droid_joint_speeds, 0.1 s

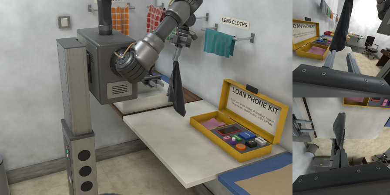R joints 131 -6 -114 86 -70 61 -18, 424 2 1182, -32 -8 -95, 29 -96 -2, 2. L joints 67 60 -113 108 14 41 -124, 420 166 976, 1 -100 -3, -100 -1 0, 35. Torso joints 771. Base. Camera -403 -1389 1648, 39 83 -39, 90 -43 1

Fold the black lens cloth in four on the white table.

[-0.04, 0.13, -0.04, 0.02, 0.26, 0.13, 0.82, 1.00, 0.00, 0.01, 0.00, 0.01, 0.00, 0.00, -0.01, 0.68, -0.002, 0.000, 0.000, 0.00]
